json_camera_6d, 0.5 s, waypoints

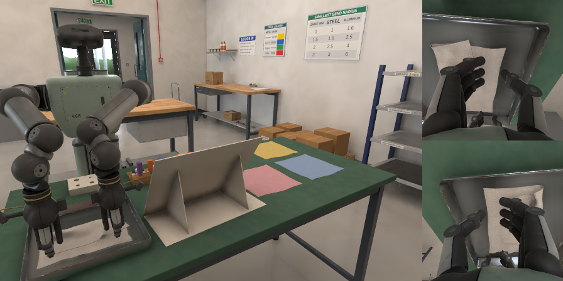R -438 287 707, 0 95 32, -51 -28 82, 26, tips 0 -22 145, 23 21 146, 0 21 146, -23 21 146. L -289 263 786, 0 95 31, 50 27 -82, 28, tips 0 24 145, 23 -22 147, 0 -22 147, -23 -22 146. Base. Camera 537, 0 -95 -30
{"right": {"position": [-0.438, 0.287, 0.707], "rotation": [-0.861, 0.162, -0.482, -0.509, -0.277, 0.815], "gripper": 0.026, "thumb": [0.000, -0.022, 0.145], "index": [0.023, 0.021, 0.146], "middle": [0.000, 0.021, 0.146], "ring": [-0.023, 0.021, 0.146]}, "left": {"position": [-0.289, 0.263, 0.786], "rotation": [0.868, -0.154, 0.471, 0.496, 0.274, -0.824], "gripper": 0.028, "thumb": [0.000, 0.024, 0.145], "index": [0.023, -0.022, 0.147], "middle": [0.000, -0.022, 0.147], "ring": [-0.023, -0.022, 0.146]}, "base": [0.000, 0.000, 0.000]}

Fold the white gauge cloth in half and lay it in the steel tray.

{"right": {"position": [-0.439, 0.311, 0.712], "rotation": [-0.861, 0.165, -0.481, -0.509, -0.295, 0.809], "gripper": 0.024, "thumb": [0.000, -0.022, 0.145], "index": [0.023, 0.021, 0.147], "middle": [0.000, 0.021, 0.146], "ring": [-0.023, 0.020, 0.146]}, "left": {"position": [-0.287, 0.285, 0.789], "rotation": [0.869, -0.150, 0.472, 0.495, 0.293, -0.818], "gripper": 0.028, "thumb": [0.000, 0.023, 0.145], "index": [0.023, -0.022, 0.147], "middle": [0.000, -0.022, 0.146], "ring": [-0.023, -0.022, 0.146]}, "base": [0.000, 0.000, 0.000]}
